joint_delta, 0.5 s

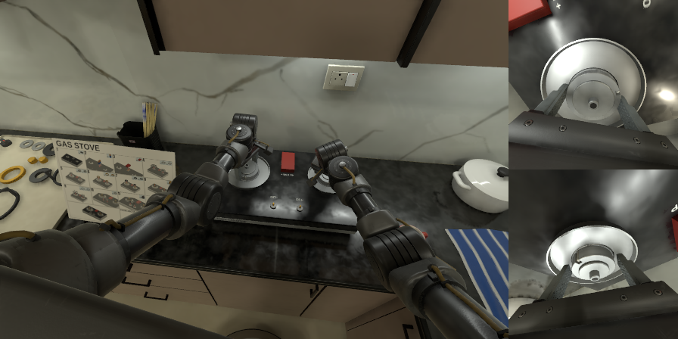R joints 45 -5 -32 49 1 -75 51, 717 -114 102, 39 -16 -90, 38 92 0, 83. L joints 48 -6 -5 42 12 -91 63, 679 188 101, 0 0 -100, -92 40 0, 87. Torso joints 938. Base. Camera 126 19 771, 63 16 -76, 25 -97 0

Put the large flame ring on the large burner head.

R500503504526499476497500 L497502495527504478498512 B500500500
